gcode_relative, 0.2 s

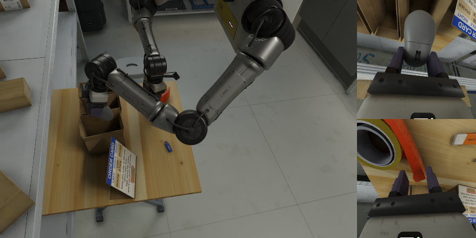R 372 50 198, 7 3 -100, -37 93 1, 42. L 603 207 353, 29 3 -96, -12 99 0, 54. Base. Camera 485 826 1079, -18 -57 -80, -98 21 7

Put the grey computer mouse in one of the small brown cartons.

T2 G91 G1 X-1.6 Y-1.6 Z-39.2 A0.0 B0.0 C0.0 S44.3
